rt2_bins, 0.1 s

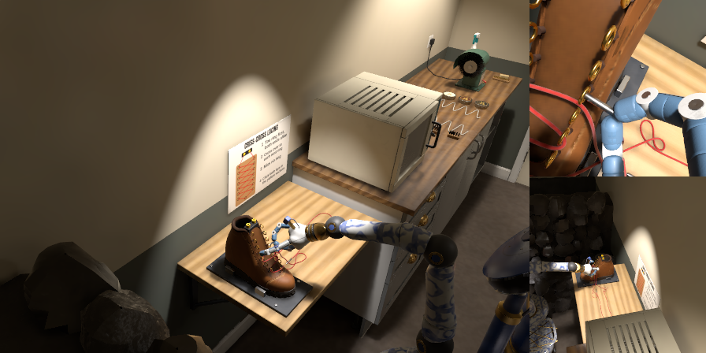R 660 -18 947, 83 12 -54, 3 -98 -18, 57, tips 0 -92 137, 9 0 131, -9 -1 131. Base. Camera 121 1125 2038, 38 -75 -54, -87 -48 5

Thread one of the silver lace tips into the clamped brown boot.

0 128 129 128 128 128 128 180 128 128 128 128 128 128 128 128 128 128 128 128
